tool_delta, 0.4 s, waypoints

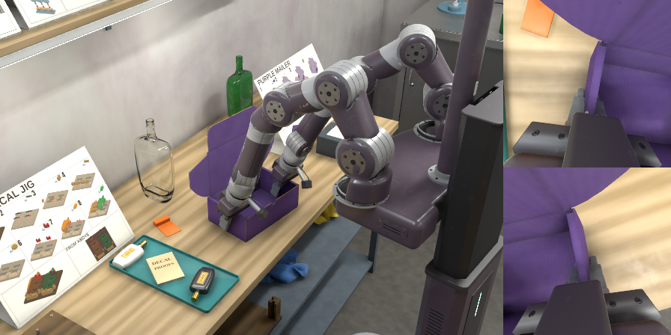R 73 1076 1569, -27 93 26, 69 -1 73, 14. L -82 1075 1400, -27 93 25, 68 0 73, 14. Base. Camera 1882, 0 53 85, 100 1 0

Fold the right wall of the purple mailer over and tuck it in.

R500484501500502499498 L500486502500500499497 B500500500
